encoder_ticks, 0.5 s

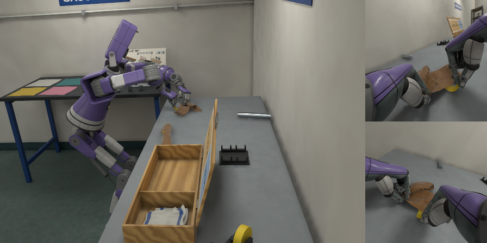R joints 135 3 -109 112 -121 84 -39, 457 108 896, 8 23 -97, 94 -35 0, 0, tips 15 41 125, 17 51 125, 6 45 63, -10 43 56. L joints 107 69 -90 105 117 -31 -18, 516 170 880, -6 -43 -90, -78 58 -23, 0, tips 12 -39 123, 16 -53 125, 6 -45 70, -10 -41 62. Torso joints 360. Base. Camera 795 -2041 1628, -12 92 -37, 99 11 -6
3585,2078,803,3326,676,3000,1604,0,15,41,125,17,51,125,6,45,63,-10,43,56,3267,2829,1020,3242,3383,1697,1848,0,12,-39,123,16,-53,125,6,-45,70,-10,-41,62,360,0,0,2048

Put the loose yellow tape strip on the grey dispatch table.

3585,2078,803,3326,676,3001,1604,0,19,74,108,23,20,108,6,44,63,-10,42,56,3267,2829,1020,3242,3383,1697,1847,5,15,-33,125,15,-60,125,6,-44,74,-10,-40,66,360,0,0,2048
